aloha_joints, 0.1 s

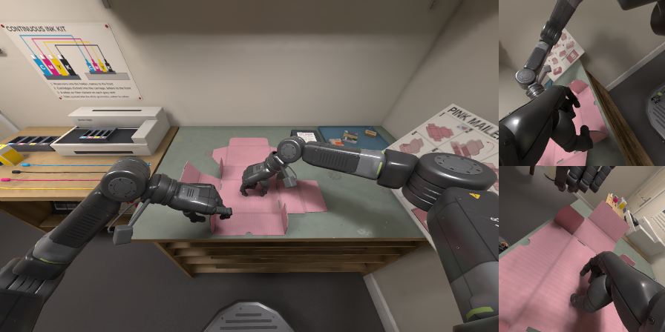R joints 90 31 -96 90 108 -50 -40, 488 -22 17, 0 0 -100, 1 100 0, 26, tips 16 18 124, 16 74 125, 6 44 73, -10 41 64, -22 39 58. L joints 43 44 -31 129 89 -77 -29, 350 90 93, 8 -21 -98, 1 98 -21, 24, tips 16 -20 106, 17 -74 107, 6 -43 74, -10 -41 66, -22 -39 60. Torso joints 219. Base. Head -1 38. Camera 133 -1 509, 71 -1 -70, -1 -100 0
[0.744, 0.773, -0.541, 2.245, 1.547, -1.343, -0.514, 0.25, 0.016, -0.020, 0.106, 0.017, -0.074, 0.107, 0.006, -0.043, 0.074, -0.010, -0.041, 0.066, -0.022, -0.039, 0.060, 1.576, 0.541, -1.674, 1.565, 1.880, -0.869, -0.697, 0.27, 0.016, 0.018, 0.124, 0.016, 0.074, 0.125, 0.006, 0.044, 0.073, -0.010, 0.041, 0.064, -0.022, 0.039, 0.058, 0.219, 0.000, 0.000, 0.000, -0.014, 0.667]

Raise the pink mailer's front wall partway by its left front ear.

[0.648, 0.757, -0.601, 2.276, 1.430, -1.276, -0.527, 0.24, 0.016, -0.020, 0.106, 0.017, -0.074, 0.107, 0.006, -0.044, 0.075, -0.010, -0.041, 0.066, -0.022, -0.040, 0.060, 1.558, 0.542, -1.681, 1.560, 1.876, -0.861, -0.710, 0.34, 0.015, 0.015, 0.125, 0.015, 0.080, 0.126, 0.006, 0.044, 0.073, -0.010, 0.041, 0.064, -0.021, 0.039, 0.058, 0.219, 0.000, 0.000, 0.000, -0.016, 0.667]
